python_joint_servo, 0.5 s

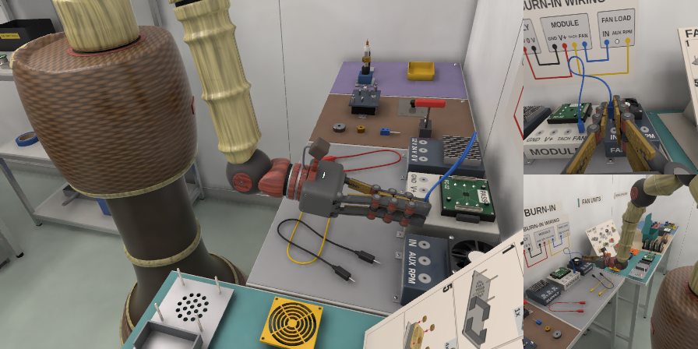R joints 53 47 57 65 147 71 8, 590 -498 126, 92 -36 -16, -37 -93 -3, 11. Torso joints 427. Base. Camera 351 -932 541, 1 81 -58, 99 -8 -10
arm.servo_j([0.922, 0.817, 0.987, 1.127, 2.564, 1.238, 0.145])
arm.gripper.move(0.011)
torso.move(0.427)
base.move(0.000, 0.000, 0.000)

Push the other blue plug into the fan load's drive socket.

arm.servo_j([0.901, 0.889, 0.981, 1.062, 2.625, 1.257, 0.091])
arm.gripper.move(0.006)
base.move(0.000, 0.000, 0.001)
